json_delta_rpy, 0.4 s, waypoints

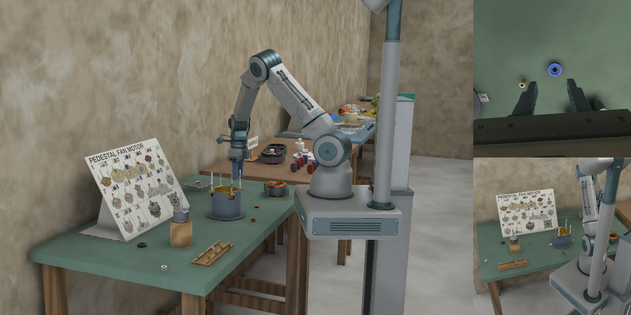R 377 -375 907, 0 0 -100, -39 -92 0, 44. Base. Camera 417 1822 1450, -2 -98 -21, -100 1 1

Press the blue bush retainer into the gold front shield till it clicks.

{"arm": {"position": {"x": -1.0, "y": -8.5, "z": -36.0}, "rotation": {"roll": -0.3, "pitch": -0.2, "yaw": -0.1}}}
